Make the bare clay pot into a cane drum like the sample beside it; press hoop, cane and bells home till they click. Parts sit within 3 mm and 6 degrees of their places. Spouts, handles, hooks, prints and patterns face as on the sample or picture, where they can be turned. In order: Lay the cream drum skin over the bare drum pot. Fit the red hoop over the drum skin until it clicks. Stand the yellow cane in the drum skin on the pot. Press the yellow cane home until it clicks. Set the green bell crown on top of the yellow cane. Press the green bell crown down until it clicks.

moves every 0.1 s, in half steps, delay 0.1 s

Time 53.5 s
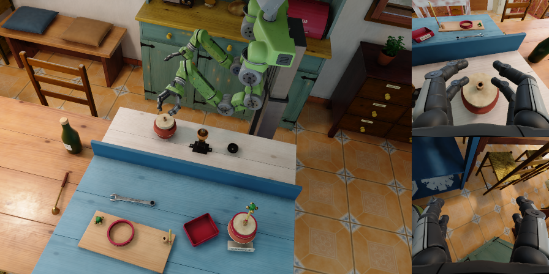C551 R485820647441574468424463552126t518426647i518574647m482574647r482426647e585815655 L479793529461547421410500544044t518530647i518470647m482470646r482530647e562809561

L502498499
hold
B505500500
B513499500
B524498499
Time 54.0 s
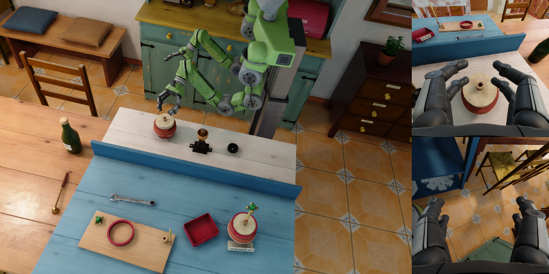C551 R484820647441574468424462552126t518426647i518574647m482574647r482426647e583815655 L478792529461547421410499544044t518530647i518470647m482470646r482530647e560809562

B533497498
B542496498
B548495499
B553495498
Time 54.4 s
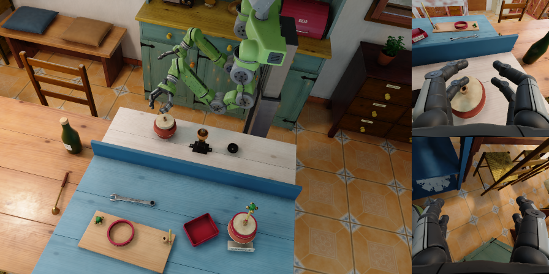C551 R469820651441574468424462553126t518426647i518574647m482574647r482426647e567815658 L463793533461547421410500544044t518530647i518470647m482470646r482530647e543809565

B557495498
B559494498
B559494498
B558494498
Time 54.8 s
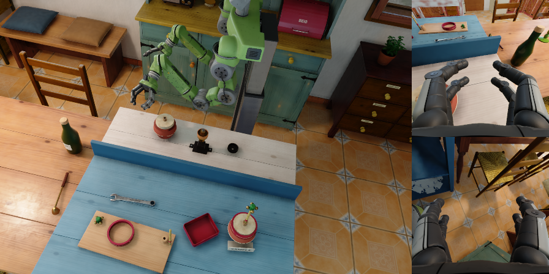C551 R445820656441574468424462553126t518426647i518574647m482574647r482426647e543815663 L438793538461547421411500545044t518530647i518470647m482470646r482530647e518809570

B555495498
B551496498
B545496498
B537497498
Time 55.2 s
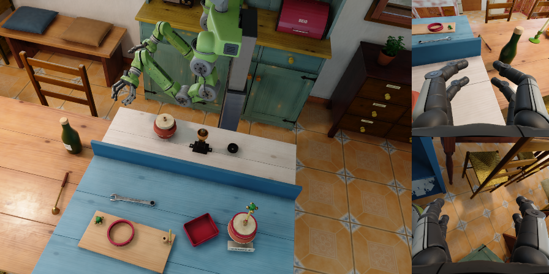C551 R425820661441575469424463554126t518426647i518574647m482574647r482426647e526815667 L417793543460547421411500545044t518530647i518470647m482470646r482530647e501809574

B528497499
B519498499
B510499500
hold
